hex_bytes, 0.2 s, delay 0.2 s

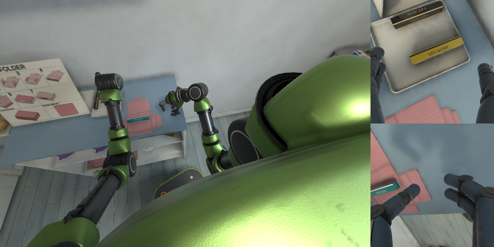R -93 613 396, -37 93 5, 92 37 -12, 33, tips 0 -26 145, 12 24 147, -12 24 147. L -422 583 502, -56 81 17, 30 0 95, 126, tips 0 75 146, 12 -73 147, -12 -74 146. Base. Camera 674, 0 89 46, 100 0 0

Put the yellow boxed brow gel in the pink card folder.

800800800800800800BCF80080080080080080080080080080E84388292F7856A8000800800800800800800800800800800800800
